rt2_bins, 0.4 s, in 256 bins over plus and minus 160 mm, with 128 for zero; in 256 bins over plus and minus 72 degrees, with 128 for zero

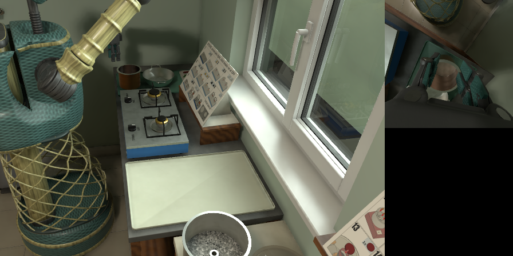R 439 235 209, -1 1 -100, 1 100 1, 48. Base. Camera -42 -1590 1006, 40 72 -57, 89 -46 5

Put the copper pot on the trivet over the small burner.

0 199 157 119 128 128 84 145 128 128 128
